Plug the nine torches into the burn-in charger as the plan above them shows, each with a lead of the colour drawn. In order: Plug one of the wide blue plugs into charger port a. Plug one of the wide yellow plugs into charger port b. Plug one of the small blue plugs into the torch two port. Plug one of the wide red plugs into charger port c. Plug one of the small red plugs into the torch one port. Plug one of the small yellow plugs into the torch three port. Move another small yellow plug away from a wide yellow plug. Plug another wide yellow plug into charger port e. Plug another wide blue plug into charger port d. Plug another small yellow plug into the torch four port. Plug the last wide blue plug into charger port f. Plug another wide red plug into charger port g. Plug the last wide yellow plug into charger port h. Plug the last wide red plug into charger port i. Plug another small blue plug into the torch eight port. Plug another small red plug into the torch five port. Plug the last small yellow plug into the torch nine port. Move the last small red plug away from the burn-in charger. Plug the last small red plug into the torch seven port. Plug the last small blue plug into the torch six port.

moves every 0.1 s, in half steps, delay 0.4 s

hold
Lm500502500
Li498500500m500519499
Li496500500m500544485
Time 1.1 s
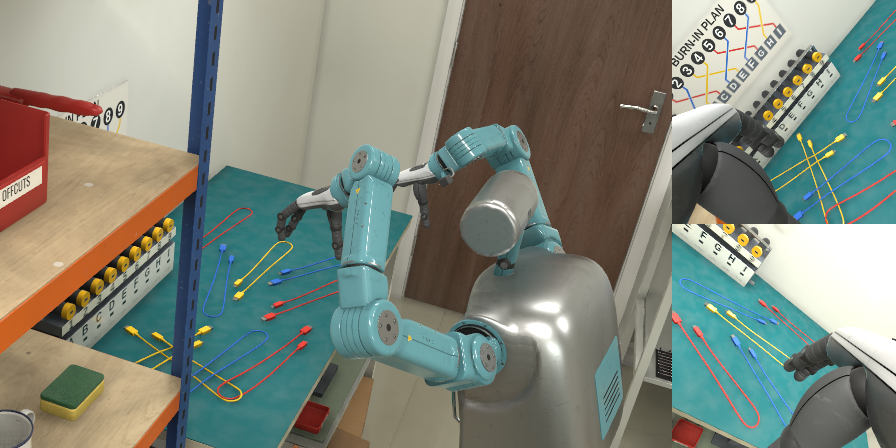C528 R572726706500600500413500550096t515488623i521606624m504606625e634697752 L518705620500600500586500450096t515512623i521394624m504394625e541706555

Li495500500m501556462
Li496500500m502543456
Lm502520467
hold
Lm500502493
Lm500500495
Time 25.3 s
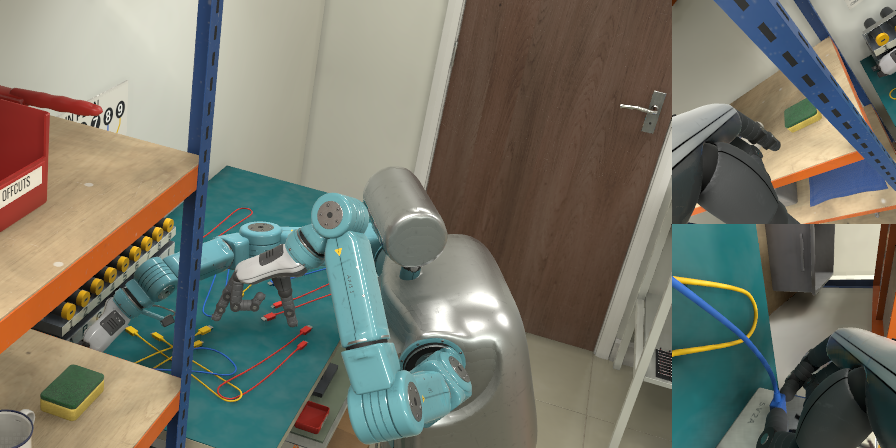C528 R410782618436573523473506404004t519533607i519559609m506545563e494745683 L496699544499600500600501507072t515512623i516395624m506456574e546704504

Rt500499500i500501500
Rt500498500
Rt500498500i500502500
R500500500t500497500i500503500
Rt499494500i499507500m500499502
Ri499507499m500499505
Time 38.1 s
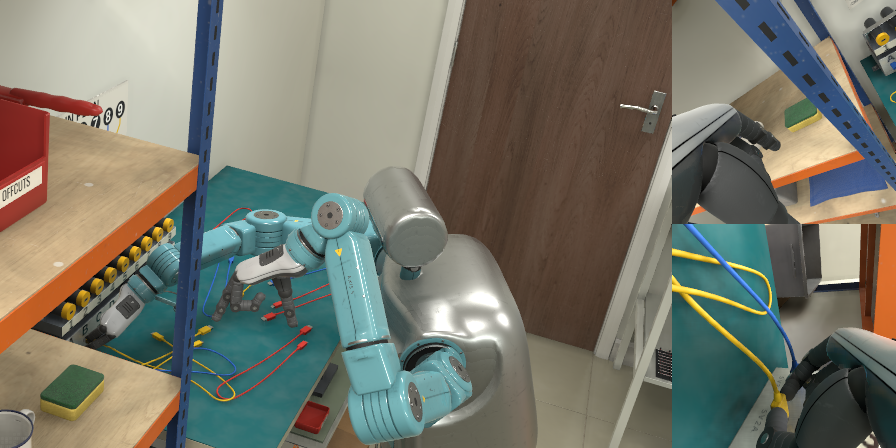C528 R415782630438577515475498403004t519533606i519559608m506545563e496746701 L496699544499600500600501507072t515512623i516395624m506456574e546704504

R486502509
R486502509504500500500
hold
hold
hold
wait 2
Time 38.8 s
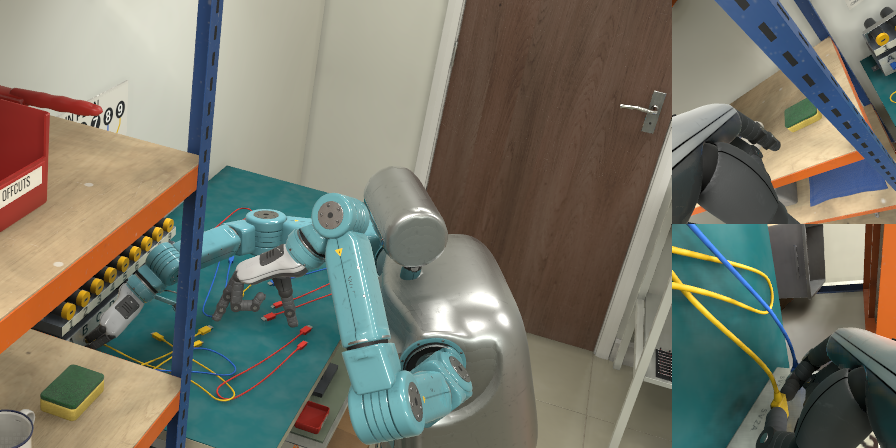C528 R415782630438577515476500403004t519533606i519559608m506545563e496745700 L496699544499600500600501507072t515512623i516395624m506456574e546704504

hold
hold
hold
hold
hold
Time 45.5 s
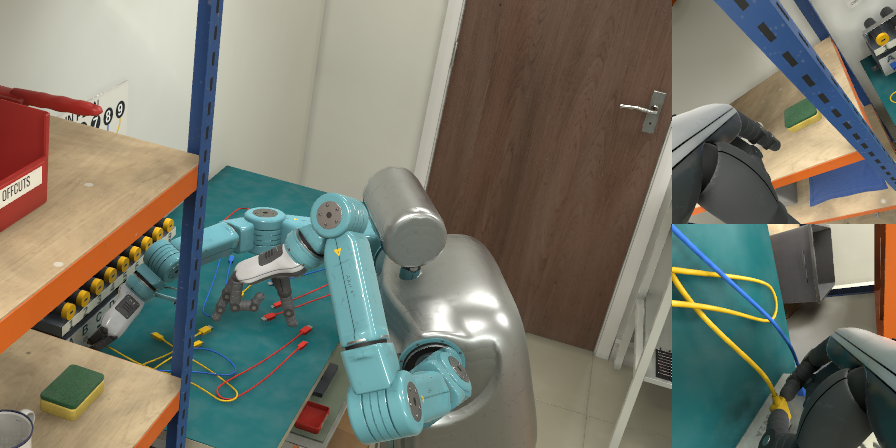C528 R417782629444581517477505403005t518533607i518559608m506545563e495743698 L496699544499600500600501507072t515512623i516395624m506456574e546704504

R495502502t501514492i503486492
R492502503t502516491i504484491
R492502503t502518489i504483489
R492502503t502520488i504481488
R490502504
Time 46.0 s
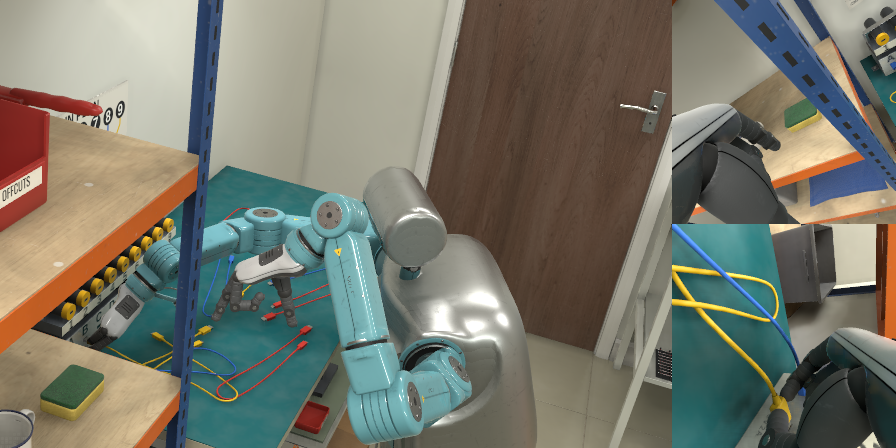C528 R417783629443581518477505403005t518533607i518559608m506545563e495743698 L496699544499600500600501507072t515512623i516395624m506456574e546704504

hold
hold
R490502504500504494500
R487502506499506491500
R487502506499504493500
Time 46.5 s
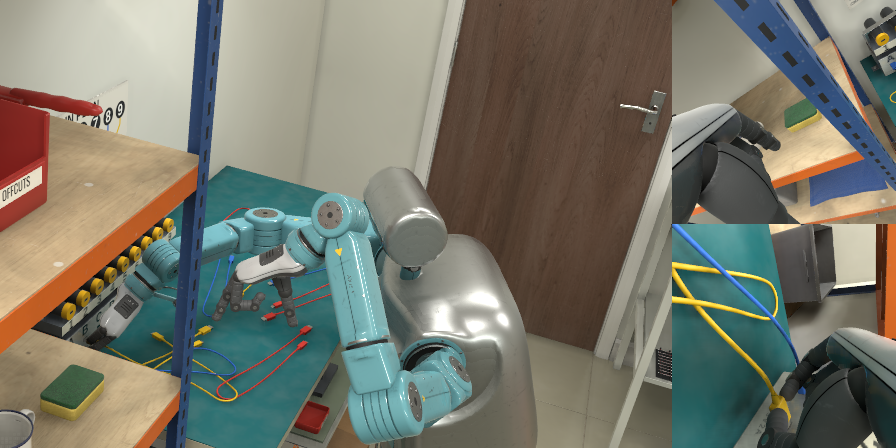C528 R417783630444581518477505403005t518533607i518559608m506545563e495743698 L496699544499600500600501507072t515512623i516395624m506456574e546704504

hold
hold
R489502506500502496500
R487502506497502492500
hold
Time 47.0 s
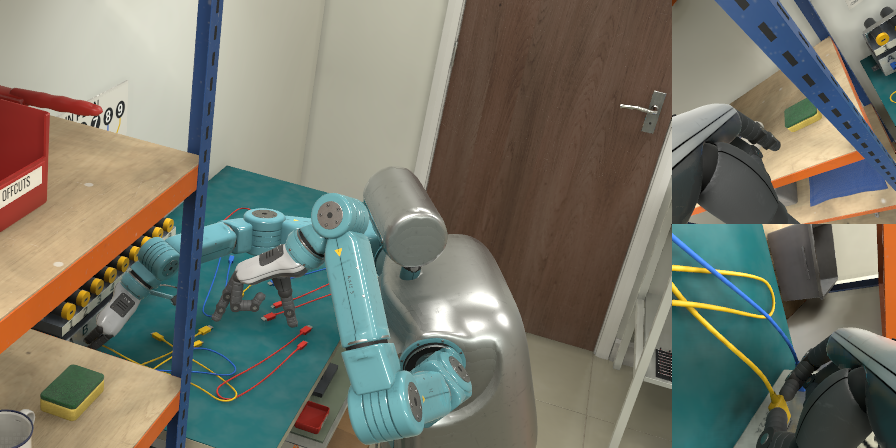C528 R416782630448583518474505403004t519533606i519559608m506545563e495743696 L496699544499600500600501507072t515512623i516395624m506456574e546704504

hold
hold
R488504508499500497500
R486502509
R486504507499500497500
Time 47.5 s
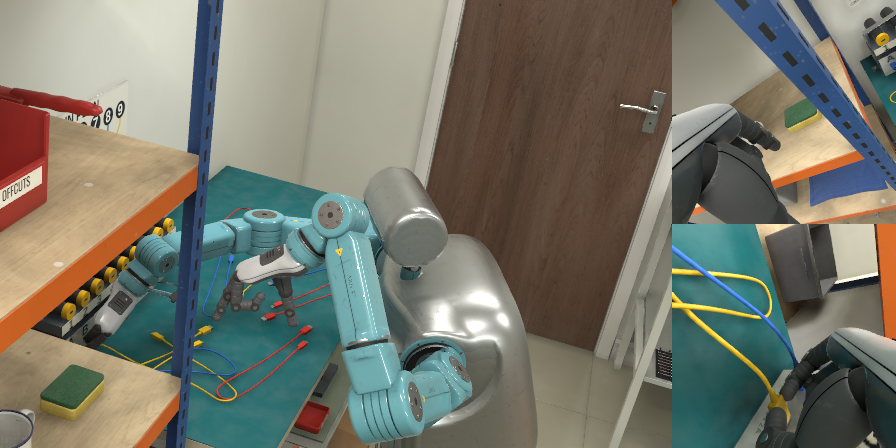C528 R416782630451586517474505404004t520533606i519559608m506545563e495743694 L496699544499600500600501507072t515512623i516395624m506456574e546704504

hold
hold
hold
hold
R491504505
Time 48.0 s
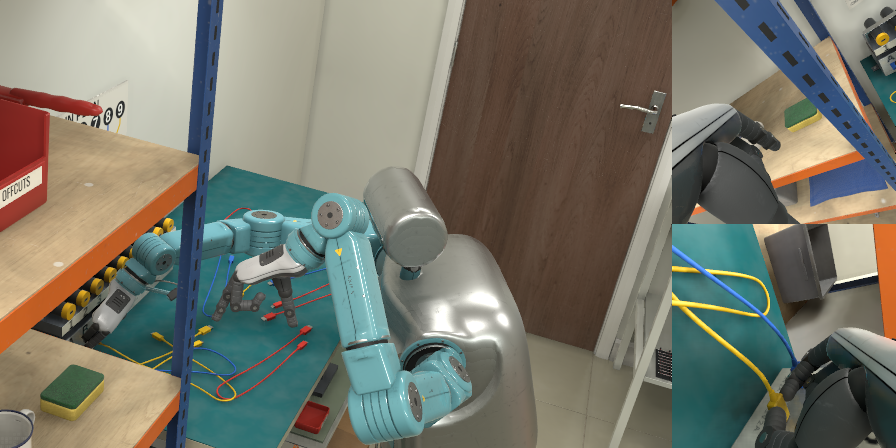C528 R415782630452586516474504403004t520533606i519559608m506545563e495743694 L496699544499600500600501507072t515512623i516395624m506456574e546704504

R488504508
hold
R491504507
R496504505
R501504503t499516491i503485491
Rt500506497i501494497
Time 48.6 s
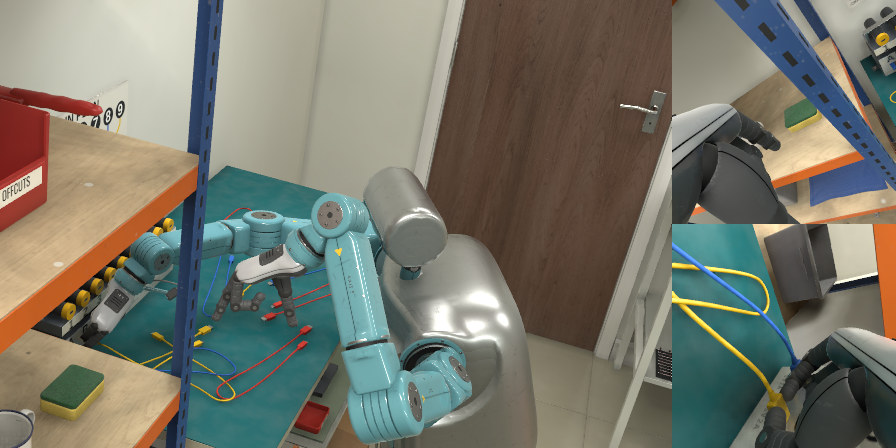C528 R414782630453587516474504403004t520533607i519559608m506545563e495743693 L496699544499600500600501507072t515512623i516395624m506456574e546704504

R501504503t501499500i501500500
Rt501498500i501501500
Rt500497501i500502500
Rt500497501i499502500
Rt499495500i499507500m500499502
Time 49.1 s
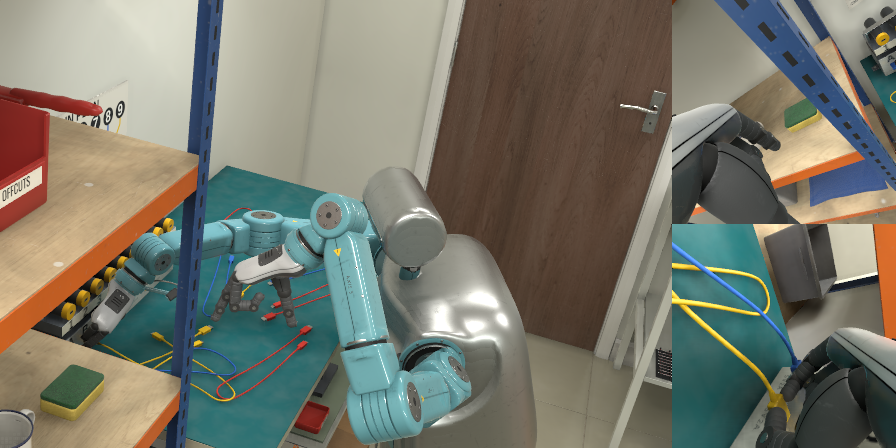C528 R415782630452586516474504403004t520533607i518559608m506545563e495743693 L496699544500600500600500507072t515512623i516395624m506456574e546704504

Rt499497499i499507499m500499505
Rt498498499i499505499m500500506
Ri499501500m500500506
R501498498t498500500i500499500m500500506
R505490498m500499505
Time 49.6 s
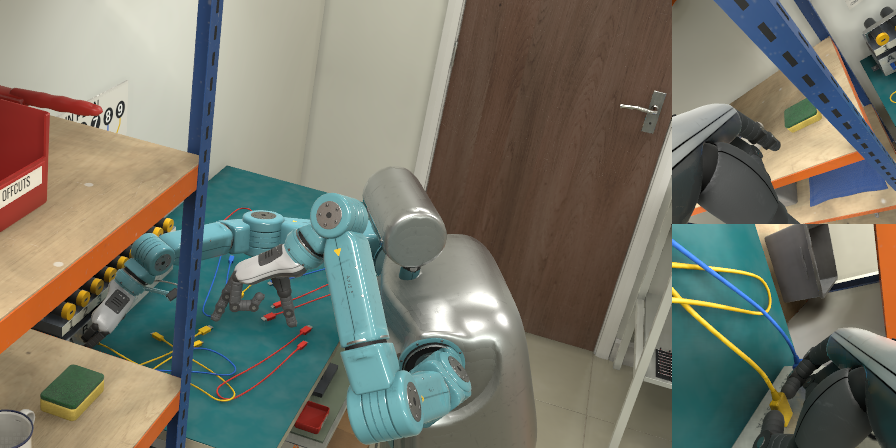C528 R415783631453587517474504404010t520529607i518563608m506545563e495743694 L496699544500600500600500507072t515512623i516395624m506456574e546704504

R513480494
R525466493
R532454489m500500501
R534452490500498500500e502470518
R535458493500494500500t500498500i500502500
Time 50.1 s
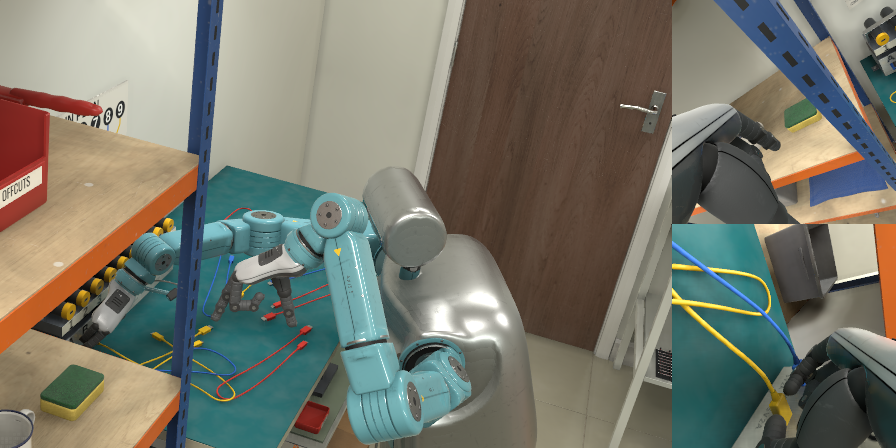C528 R415782631453587517474504404014t518527606i517567608m506544571e495743694 L496699544500600500600500507072t515512623i516395624m506456574e546704504

R539468500500484500500
R543476506500474500500
R547484512500462500500
R548490515498452499500
R546496519497444501500
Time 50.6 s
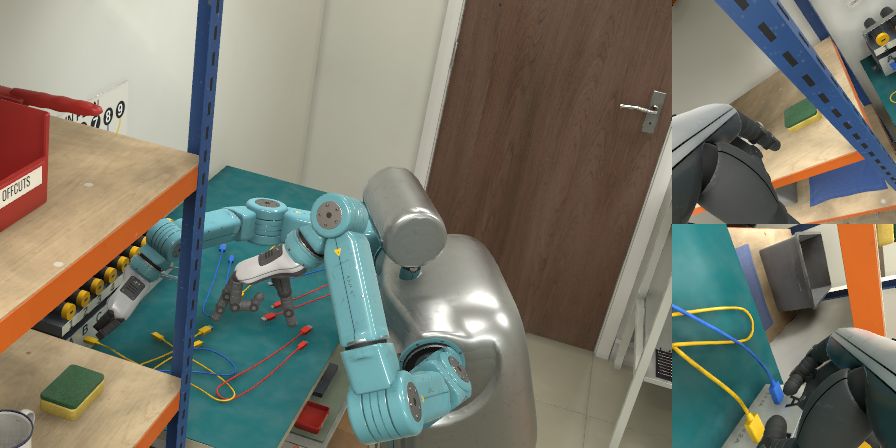C528 R423771628452586516476504403014t517527606i518567608m506544574e495737699 L496699544499600500600500507072t515512623i516395624m506456574e546704504

R544500520497440501500
R540500518497438501500
R538500517498436499500
R536502519498436499500e499508497
R534502518497436501500e496502490
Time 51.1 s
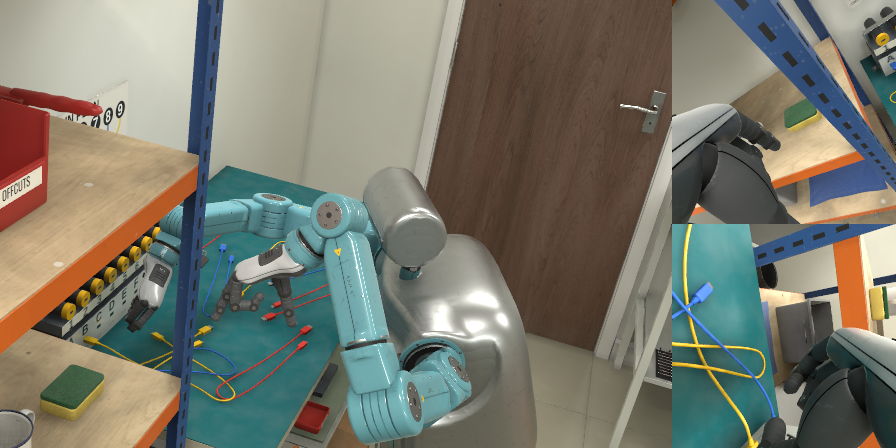C528 R434767630449586500507504400016t517525606i517569608m506544574e498739709 L496699544499600500600500507072t515512623i516395624m506456574e546704504

R532502517497436501500
R532504517498436499500
R532506517498436499500
R532504517498436499500
R535504516499436497500
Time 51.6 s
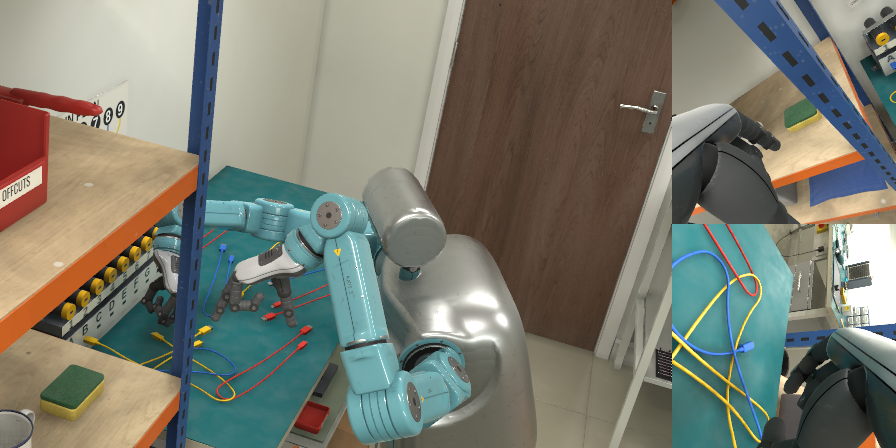C528 R446767634458585467564502423016t517525606i517569608m506544574e499743711 L496699544500600500600500507072t515512623i516395624m506456574e546704504

R537504515501438498500
R537506515500440500500e493486465
R538506517498440499500e494474476
R542506519499448497500e498462495
R546506519501456498500e502458512
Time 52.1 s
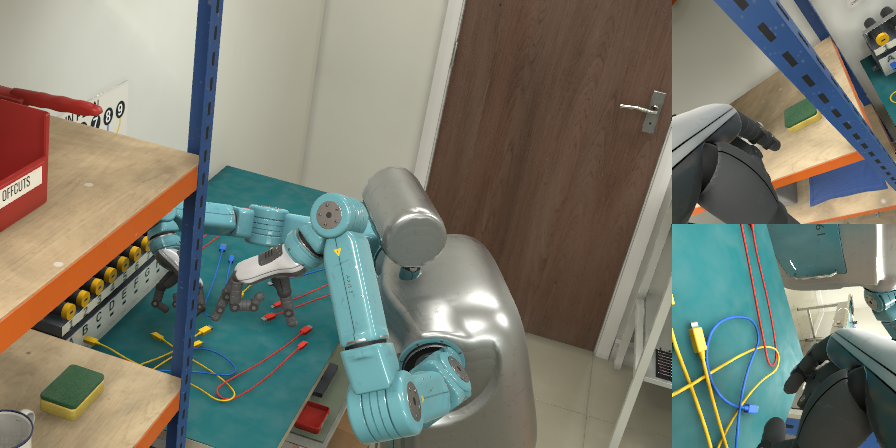C528 R456767638484584448596501472016t517525606i517569608m506544574e496743702 L496699544500600500600500507072t515512623i516395624m506456574e546704504

R548504519501468498500e507474526
R548504519501480498500e510494539
R538506517
R528502511500498500500
R517500507
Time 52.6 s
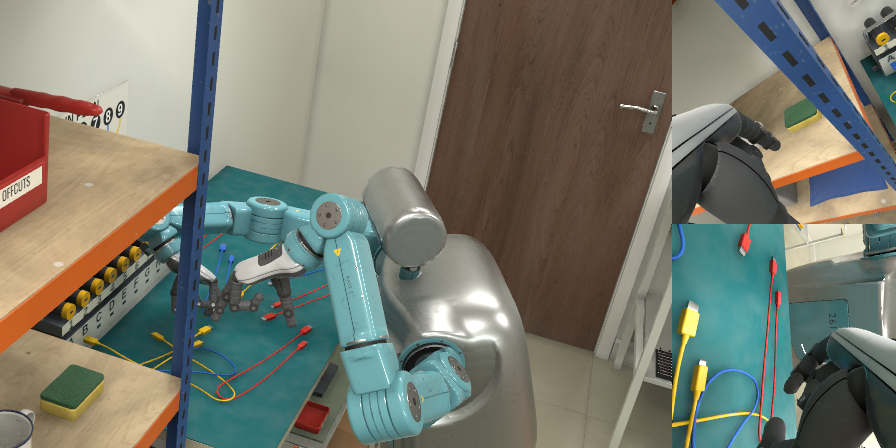C528 R468769643511583445598500521016t517525606i517569608m506544574e495735699 L495699544500600500600500507072t515512623i516395624m506456574e546704504

hold
R500502500
hold
hold
B502503500
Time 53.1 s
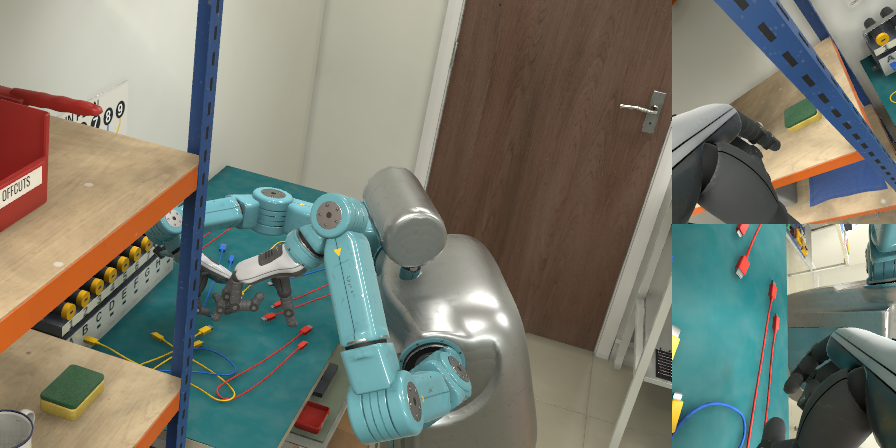C528 R477770647516583447595500530016t517525606i517569608m506544574e497735708 L496699544499600500600500507072t515512623i516395624m506456574e546704504

B507512500
B514525501
B521538502
B526545502
B527546501
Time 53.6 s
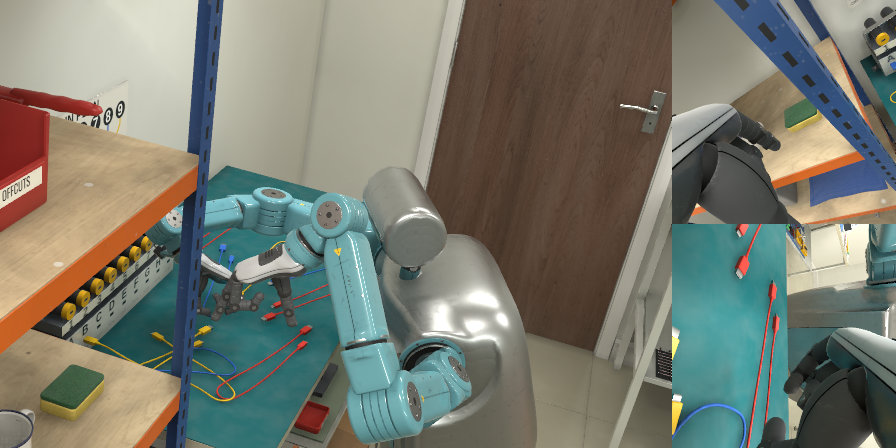C528 R477770646517583447595500530016t517525606i517569608m506544574e497735707 L495699544499600500600501507072t515512623i516395624m506456574e546704504

B524542501
B519534501
B512521501
B504508500
hold
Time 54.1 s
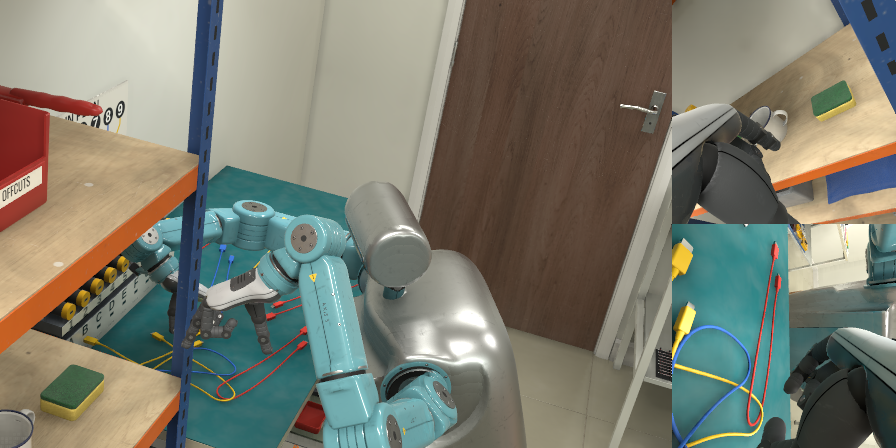C528 R466770624517583447595500530016t517525606i517569608m506544574e487735686 L485699522500600500600500507072t515512623i516395624m506456574e536704483

hold
hold
hold
hold
R500502500t500501500i500499500
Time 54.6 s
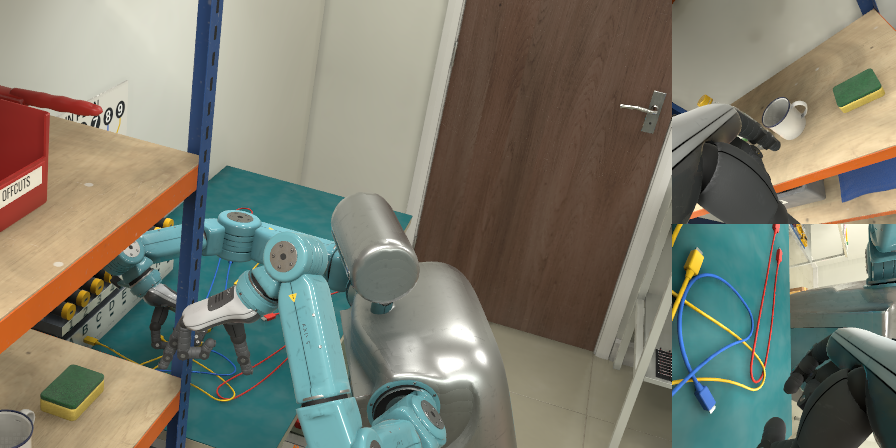C528 R462770614517583447595500530016t517525606i517569608m506544574e482735675 L481699511500600500600500507072t515512623i516395624m506456574e531704472

R500512500i500498499
R500524500t500505498i500495498m500500498
R498540499t500502499i500498499m499500500
R498552499t500505499i500496499m500500498
R498546499t500499501i500502501m500500501
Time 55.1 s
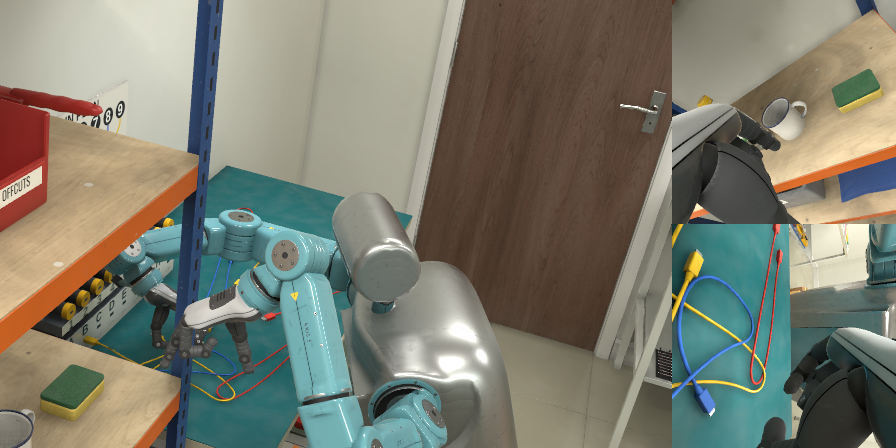C528 R462770614517583447595500530016t517525606i518568608m506544574e482735675 L481699512499600500600501507072t515512623i516395624m506456574e532704472

R500532500
R501518498
Rm500500501
R500500500
hold
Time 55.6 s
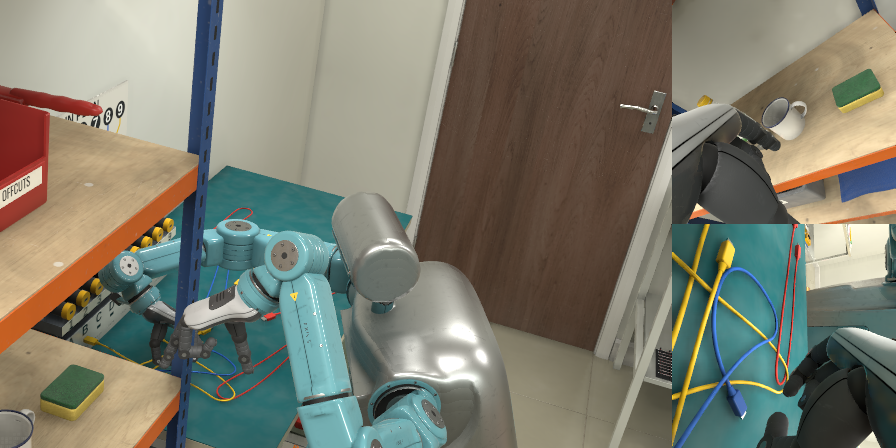C528 R461781614517583447595500531010t517529606i518565607m506544573e482741675 L481699511500600500600500507072t515512623i516395624m506456574e531704472

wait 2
R498510499t500502500i500498500
R497522501e501504498
R497534501t501509497i501492497m500500498e501508498
R499538502t500501500i500499500m499500500
R500534500t501506498i501493498m500500498
R500524500t500497502i500502502m500500501
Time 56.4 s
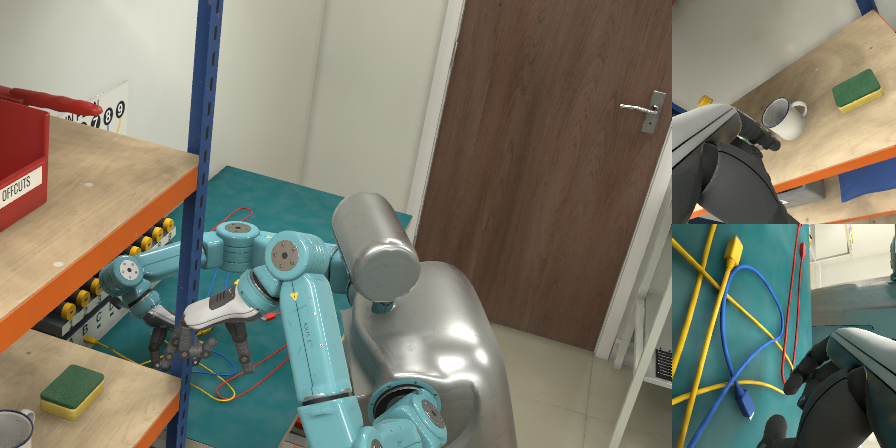C528 R461783614517583447595500530013t517528606i518567607m506544574e482742675 L481699511499600500600501507072t515512623i516395624m506456574e531704472

R500512500t500501500i500497500m501500500
Rt499497502i499503502m500500502
Rm500500501
Rt500501500i500499501
Rt500504500i500496501
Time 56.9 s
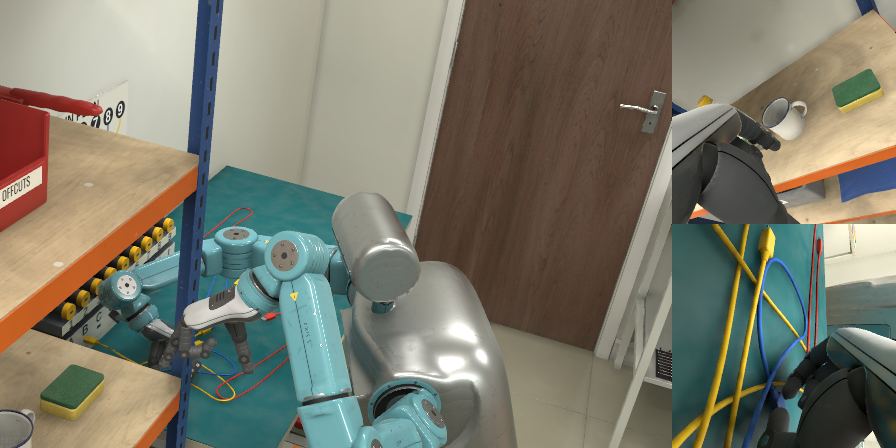C528 R461791614517583447595500530004t518533605i518561606m506543573e482746674 L481699511500600500600500507072t515512623i516395624m506456574e532704472

hold
Rt500504500i500495500
Rt500499500i500497500
Rt501505497i502493496m500500499
Rt502513492i503486491m500500497
Rt503520488i504481487
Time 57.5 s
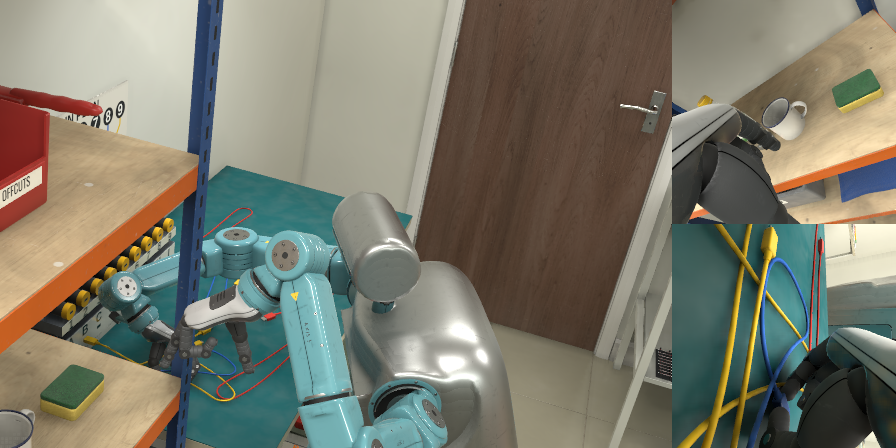C528 R461791614517583447595500531002t517534606i518560608m506543574e482746674 L481699511499600500600501507072t515512623i516395624m506456574e532704472

Rt502517490i503483489m500500497
Rt502519489i503481488m500500497
Rt502519488m500500497
Rm500500497
Ri504481487m500500497
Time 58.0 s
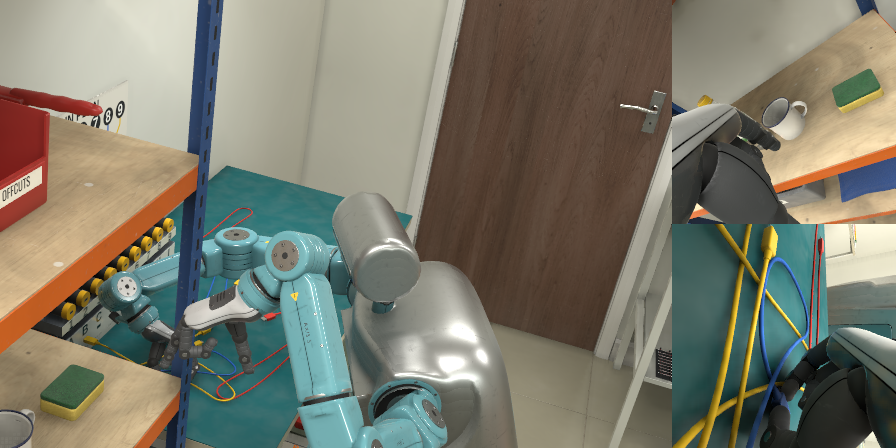C528 R461792614517583447595500530000t518535606i519558608m506543572e482746674 L481699511499600500600501507072t515512623i516395624m506456574e532704472

hold
Rt503520488m500500497
hold
hold
R500492500m500501498
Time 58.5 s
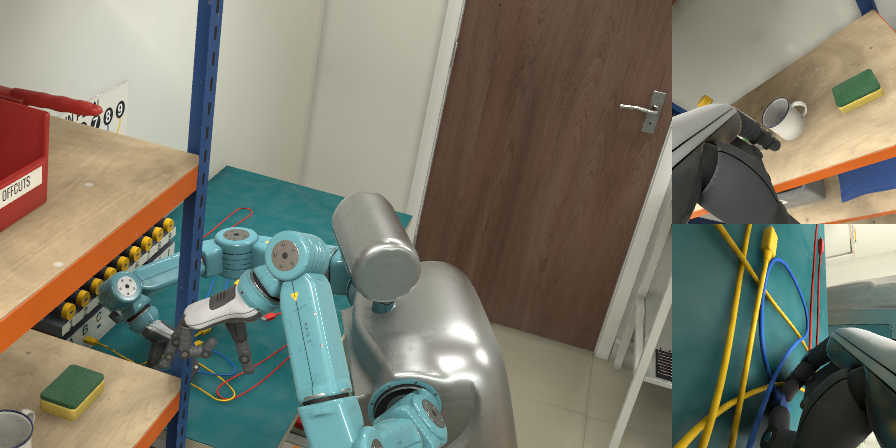C528 R461791614517583447595500530000t518535606i519558608m506543568e482746674 L481699511499600500600501507072t515512623i516395624m506456574e532704472

R501478498
R500458494t502518488i504482488
R500444489500502500500t501514491i503485491m500501498
R500434485500510500500t501510494i502489494e499466504
R501428481500522500500t501509495i502490495e501462513
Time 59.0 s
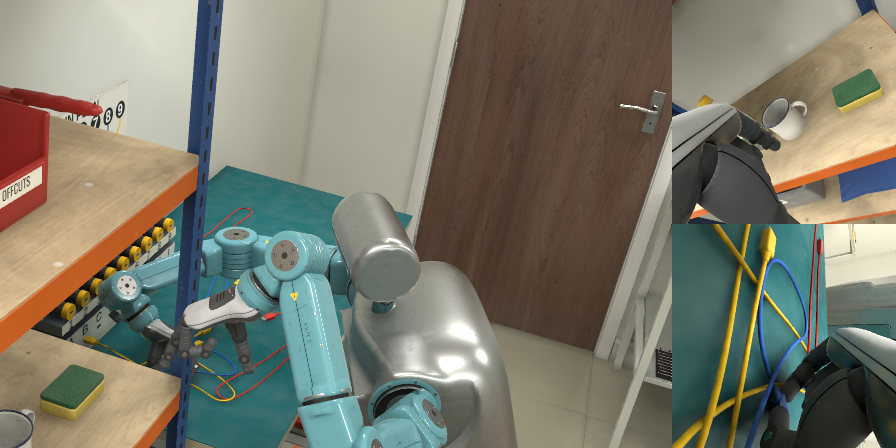C528 R461790614517583447595500530001t518535606i518558608m506544564e482746674 L481699511500600500600500507072t515512623i516395624m506456574e532704472

R502424479500536500500e509466527
R503426477500546500500t501510495i502489494m500500501e514468536
R501430481500554500500t501513493i502487492e519470544
R498436484498558499500t502515492i503486491e522472548
R493440491498562499500t502517490i503484489e524472548
